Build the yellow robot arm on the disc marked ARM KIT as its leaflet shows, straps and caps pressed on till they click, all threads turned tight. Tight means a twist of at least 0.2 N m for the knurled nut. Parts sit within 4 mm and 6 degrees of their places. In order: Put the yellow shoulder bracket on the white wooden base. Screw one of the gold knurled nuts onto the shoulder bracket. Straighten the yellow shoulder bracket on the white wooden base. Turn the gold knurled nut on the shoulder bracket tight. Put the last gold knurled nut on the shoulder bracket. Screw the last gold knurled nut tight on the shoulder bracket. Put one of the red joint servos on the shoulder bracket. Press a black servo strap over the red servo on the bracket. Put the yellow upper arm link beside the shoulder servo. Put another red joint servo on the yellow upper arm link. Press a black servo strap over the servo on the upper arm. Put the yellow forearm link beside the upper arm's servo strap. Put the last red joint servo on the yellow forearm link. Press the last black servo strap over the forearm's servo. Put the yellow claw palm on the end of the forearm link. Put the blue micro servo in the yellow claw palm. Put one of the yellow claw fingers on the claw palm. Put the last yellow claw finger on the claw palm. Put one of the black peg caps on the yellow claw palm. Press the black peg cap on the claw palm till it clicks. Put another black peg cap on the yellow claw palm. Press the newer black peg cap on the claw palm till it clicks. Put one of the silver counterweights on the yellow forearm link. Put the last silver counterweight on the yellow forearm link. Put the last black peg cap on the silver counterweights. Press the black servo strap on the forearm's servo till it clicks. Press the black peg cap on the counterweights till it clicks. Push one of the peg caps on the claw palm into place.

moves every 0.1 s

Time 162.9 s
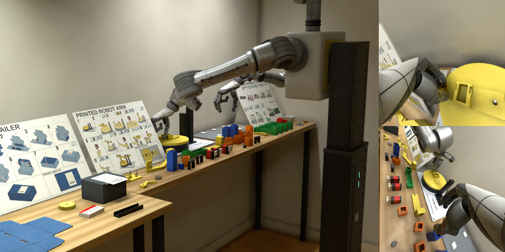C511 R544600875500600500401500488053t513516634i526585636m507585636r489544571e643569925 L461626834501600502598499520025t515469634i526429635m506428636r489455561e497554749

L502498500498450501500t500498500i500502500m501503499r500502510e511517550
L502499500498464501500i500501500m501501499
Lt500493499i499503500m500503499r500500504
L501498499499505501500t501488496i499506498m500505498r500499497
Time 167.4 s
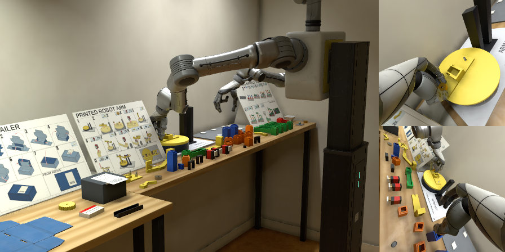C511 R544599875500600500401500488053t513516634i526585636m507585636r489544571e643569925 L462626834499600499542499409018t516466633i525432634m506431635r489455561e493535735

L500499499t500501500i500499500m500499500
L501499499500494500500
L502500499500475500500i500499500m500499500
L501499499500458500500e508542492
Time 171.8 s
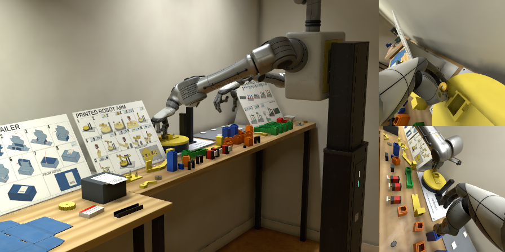C511 R544600876500600500401500488053t513516634i526585636m507585636r489544571e642569925 L462626835500600501581499558023t515469634i526429636m507429635r489457570e501562761

L501498498499506501500t501489497i499505498m500504498r500500498
L501498498499525501500t501483495i499508498m500507497e493490482
L500499498500541500500t501485496i499509498r500500497
L500498499500551500500t501486496r500500497
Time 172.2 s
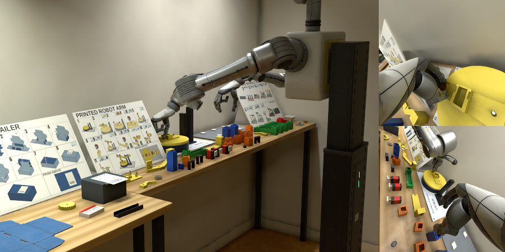C511 R545600875500600500401500488053t513516634i526585636m507585636r489544571e643569925 L462626834500600500598500518019t516466634i525430635m507431634r489457567e499558754

L500498499501555500500t501486496r500500497e491479455
L501499499501556500500t501486496r500500497
L501499499501556500500t501485496r500499497e495475464
L501499499501556499500t501485496r500499497
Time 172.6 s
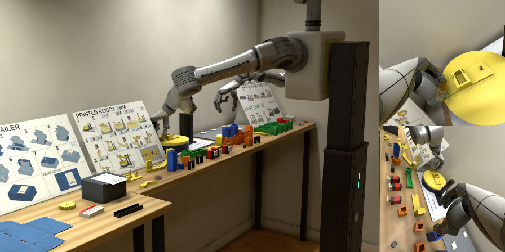C511 R544599875500600500401500488053t513516634i526585636m507585636r489544571e643569925 L462626834500600499579500439018t516465634i525430635m507431634r489456563e495549736

L502499499501556499500t501485496
L502499500502549499500t500492498i499504499m500503499e491458506
L501498500502534499500t500499500i500501500m500501500r500500501
Lt500501500i500499500m500499500
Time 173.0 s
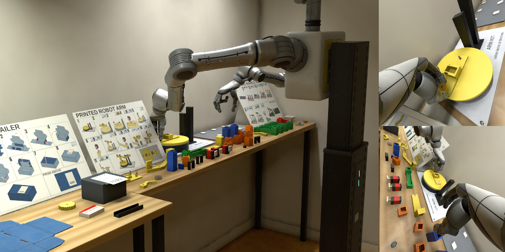C511 R544600875500600500401500488053t513516634i526585636m507585636r489544571e643569925 L462626834500600500530500404021t516467634i525430635m507431634r489456562e492532736

L502499500500493500500
L502499500500475500500t500500499i500499500m500499500
L501499499500458500500m500499500
L500499500500447500500e508541507
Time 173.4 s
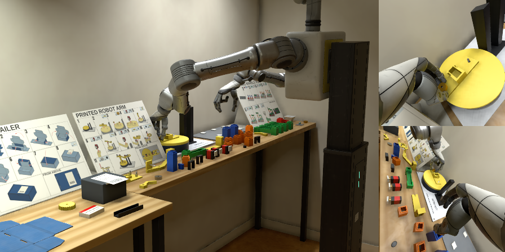C511 R544599875500600500401500488053t513516634i526585636m507585636r489544571e643569925 L462626834501600500567499426023t516467633i525429635m507428635r489456563e494542732

L500499501500444501500
L500499501500444502500m500502499e505528534
L500499501499443502500
L500498500499443501500
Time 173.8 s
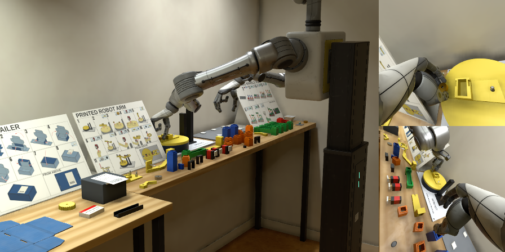C511 R544600875500600500401500488053t513516634i526585636m507585636r489544571e643569925 L462626834501600501600499500023t516468633i525429635m507429634r489456563e497555744

L501498500499444501500e511521554
L501498500498451501500t500500501i500503500m500498501r500501508
L501498500498465501500t500499500i500502500m500499501
Lt500492498i500504499m500502500r500500504
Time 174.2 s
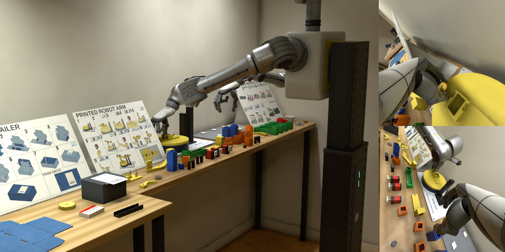C511 R544600876500600500401500488053t513516634i526585636m507585636r489544571e643569925 L462626835501600501582499557022t516468634i526430636m507428635r489457570e501562761

L501499498499505501500t501485496i499507498m500507498r500500497
L501499498499524501500t501488497r500500497e493491481
L501498498500541501500t500491498i499505499m500504499r500500497
L500498497500551500500t500490497i499506498m500505498r500500497e489481455
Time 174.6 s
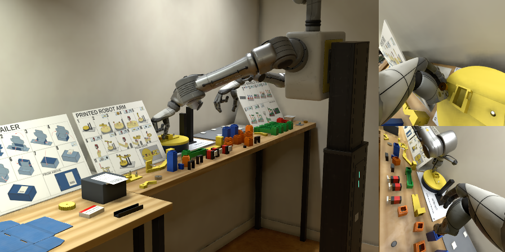C511 R545600876500600500401500488053t513516634i526585636m507585636r489544571e643569925 L462626835500600500598500517019t516465634i525431635m507429635r490456566e499559754

L500499497500555500500t500488496i499507498
L500499498501556500500t501487496m499506498r500499497e493477457
L500499498501556499500t501485496i499508498m499507498r500499497
L501499498501555499500t501485496
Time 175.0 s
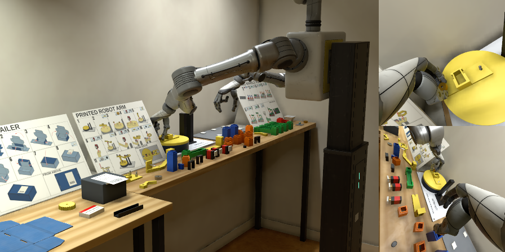C511 R545599875500600500401500488053t513516634i526585636m507585636r489544571e643569925 L462626834500600498579499439018t516465633i525432635m506430635r489456562e495549736

L501499499501555499500t501486496r500499498e493463489
L500499499502549499500t501486496
L500498499502534499500t500487496i499507498r499499499
L500498500502519500500t500487496m500506498r499499499
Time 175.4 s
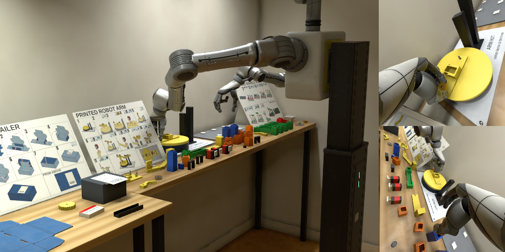C511 R544600875500600500401500488053t513516634i526585636m507585636r489544571e643569925 L462626834500600500529500404018t516465634i525432635m506430635r489454561e492533736

L500498500501508500500t500488496i499506498
Lt500488496m500505498
Lt500487496
Lt500487496
Lt500493498i500503499m500503499
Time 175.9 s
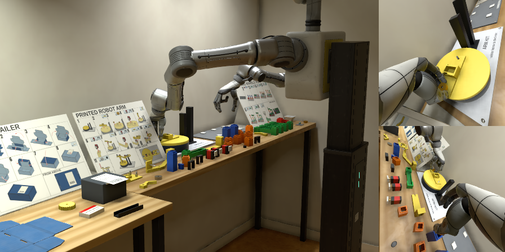C511 R544600875500600500401500488053t513516634i526585636m507585636r489544571e643569925 L462626834500600500525500403018t516466634i525432635m506430635r488454560e492530737

L501498500500501500500t500499500i500501500m500501500
L501499500500496500500t500501500i500499500m500499500
L502499500500486500500
L502500499500472500500t500500499i500498500m500499500
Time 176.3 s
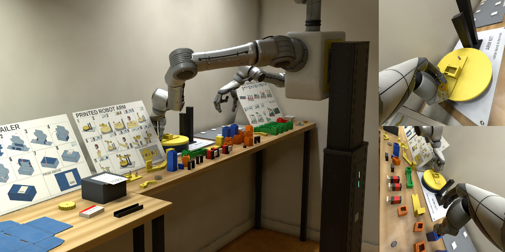C511 R544600876500600500401500488053t513516634i526585636m507585636r489544571e643569925 L462626834500600500534500406022t516468634i526431635m506429635r488454560e492534735

L501500500500457500500m500499500e509542492
L501499500500448501500
L501499501500445501500
L501499501500445501500m500501500e505529534
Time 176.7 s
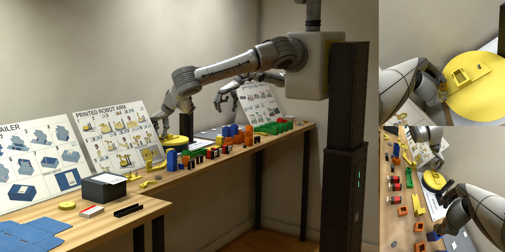C511 R544599875500600500401500488053t513516634i526585636m507585636r489544571e643569925 L462626834501600501587499451023t516468633i526429635m506428635r488454560e496550735

L501499501499444501500
L501499501499444501500m500501500e508523551
L502499501498445501500
L502499501498452501500t499503501i500503500m501502500r501503511e511515553
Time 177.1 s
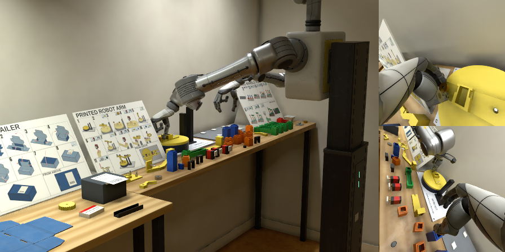C511 R544600875500600500401500488053t513516634i526585636m507585636r489544571e643569925 L461626834501600502595499531024t515469633i526429635m506429635r488454560e499560753

L502499501498465501500t500500501i500501500m501500500
Lt500494499i499503499m500502499r500501507
L502499499499506500500t501487497i499505498m500505498r500499498
L502499499499526500500t501485496i499507498m500507498r500500497
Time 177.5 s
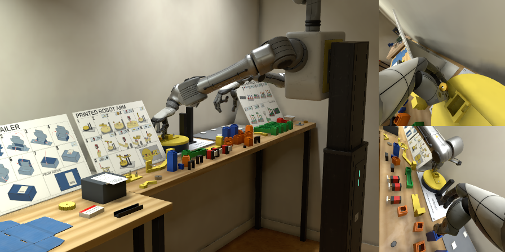C511 R544600876500600500401500488053t513516634i526585636m507585636r489544571e643569925 L461626835500600501584500554020t516467633i525431635m507430634r489456569e501562761

L501499498500542500500t501488496i499507498r500500497e490486465
L501499498500552500500t501487496i499508498m500508497r500500497
L501499498500555500500t501487496e491479454
L501499499501555500500t501487496r500499497
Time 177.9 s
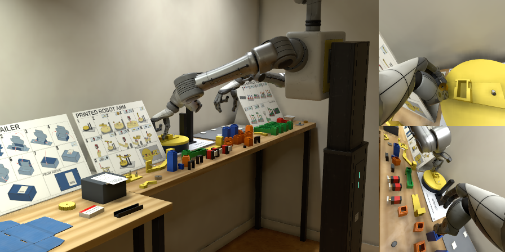C511 R545600875500600500401500488053t513516634i526585636m507585636r489544571e643569925 L462626834500600499599500487018t516466633i526432635m507431634r489456565e497555744

L501499499501556499500t501487496m499507498r500499497e495476463
L502499499501556499500t501486496r500499497
L502499499501556499500t501486496e492462490
L502499499501549499500t500493498i499504499m500504499
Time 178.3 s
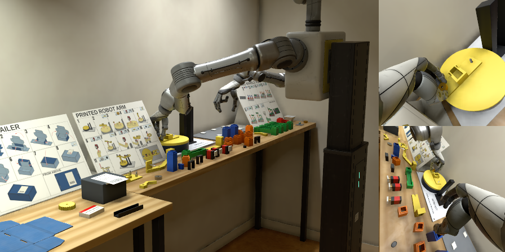C511 R544599875500600500401500488053t513516634i526585636m507585636r489544571e643569925 L462626834499600499557499418017t516466633i526432635m506431635r489455561e494542733

L501498499502534499500t500499500i500501500m501501500r500500501
Lt500501500i500499500m501500500
L502499500500494500500t500501500i500499500m501499500
L502499500500475500500
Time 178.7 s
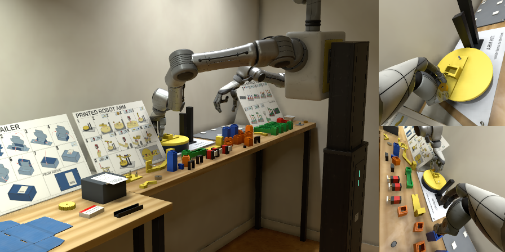C511 R544600876500600500401500488053t513516634i526585636m507585636r489544571e643569925 L462626834500600500534500406021t516468634i526431635m507430635r489455562e493535735

L502500499500458500500e509542493
L501499499500448500500
L500499501500444501500m499502499e507535522
L500499501500444501500
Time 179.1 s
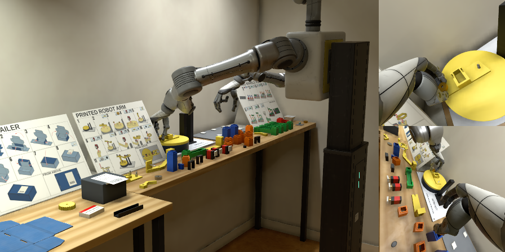C511 R544599875500600500401500488053t513516634i526585636m507585636r489544571e643569925 L462626834501600500587499451022t516468633i526430635m507428635r489455562e496551736

L501499501500444501500e506525543
L501499500499444501500
L501498501498444501500i500501499e510519557
L501498501498451501500t500497500i499502500m501501500r500502508
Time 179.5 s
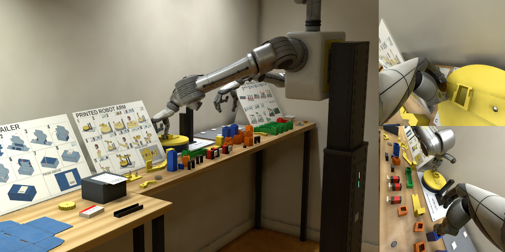C511 R544600875500600500401500488053t513516634i526585636m507585636r489544571e643569925 L461626834501600502595498531022t516468634i526430635m506430634r489455562e499560754

L501498500498465501500t501491498i499505499m501504499r500501506
L502499499t501485496i498508498m500506498r500500501
L502499499499505501500t501486496
L501499498499525501500t501488497i499508498m500506498r500500497
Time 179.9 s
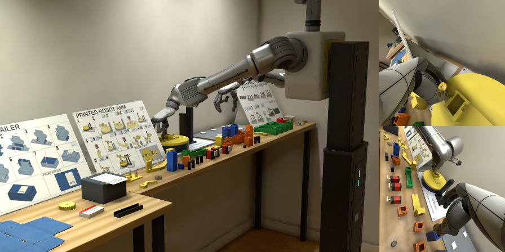C511 R544600876500600500401500488053t513516634i526585636m507585636r489544571e643569925 L462626835500600501584499554019t516466633i525431635m506431634r489456566e501563761

L501499498500542500500t500490497i499508498m500505498r500499497e489485465
L501499498500551500500t500488497m500505498
L501499498501555500500t501486496i499509498m500506498r500499497e491479454
L501499499501556500500t501486496r500499497
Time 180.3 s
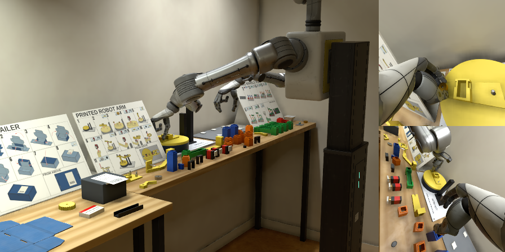C511 R545600875500600500401500488053t513516634i526585636m507585636r489544571e643569925 L462626834500600499599500486018t516466634i526431635m507431634r489455563e497555744

L501499499501555500500t500486496e495476464
L501499499501555499500t500487496i498508498r500499499
L502500499501556499500t500488496e492462489
L501499499501549499500t500489497i498507498m500505499
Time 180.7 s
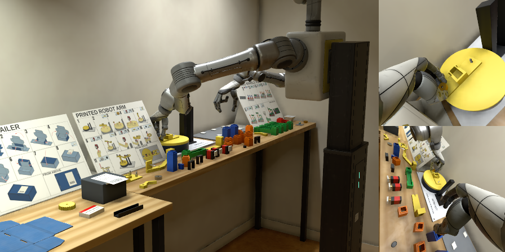C511 R544600875500600500401500488053t513516634i526585636m507585636r489544571e643569925 L462626834500600499557499418018t516466633i526432635m506431634r489454561e494542733

L501499499502534499500t500489497
L501498500502520500500t500489497m500505498
Lt500489497i499506498
Lt500492498i499505498m500503499
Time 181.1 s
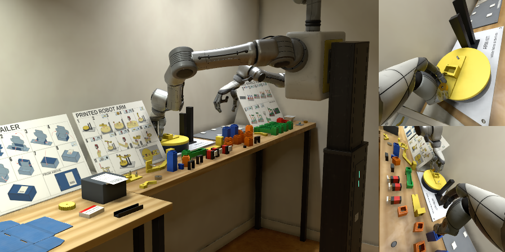C511 R544600875500600500401500488053t513516634i526585636m507585636r489544571e643569925 L462626834499600501525501403018t516466634i525432635m506432634r489453561e492531737

Lt499494498i500504498m500502499
Lt499493498
Lt500492498i499505499m500503499
Lt500491498
Lt500491498i499506499m500504499
Lt500490498
Lt499491498
Lt499492498i499505499m501503499
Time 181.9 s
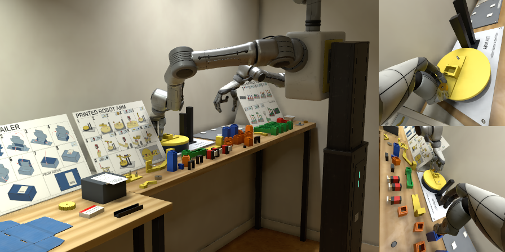C511 R544600875500600500401500488053t513516634i526585636m507585636r489544571e643569925 L462626834500600501526501403019t516466634i526432635m506431635r489453561e492531737

Lt499493498i499504499m501502499
Lt499495498i499503499
L502498500500501500500t500498500i500501500m500501500
L502499500500500500500t500500501i500500499m499500500
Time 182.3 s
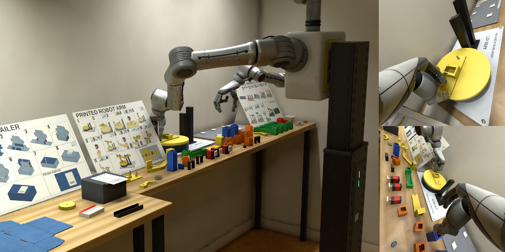C511 R544600875500600500401500488053t513516634i526585636m507585636r489544571e643569925 L462626834500600501525501403020t516467634i526431636m507431635r489453561e492530737

L503499500500491500500t500501500i500499500m499500500
L503500500499480500500m500499500
L502500500499465500500t500500499i500498500m500498500
L501500500500451500500t500501500i500498500e509543500
